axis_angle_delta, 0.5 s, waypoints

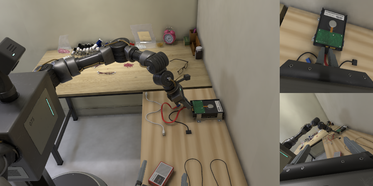R 596 -258 231, 17 98 -7, 93 -18 -31, 110. L 734 228 52, 56 1 -83, 2 -100 0, 13. Camera 595 -648 829, -8 79 -61, 99 3 -10

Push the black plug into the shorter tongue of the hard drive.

right position: 0.1 0.0 -0.1
left position: 1.3 0.0 0.1; rotation: 0.03 -1.00 -0.07 0.6; gripper: 0.0
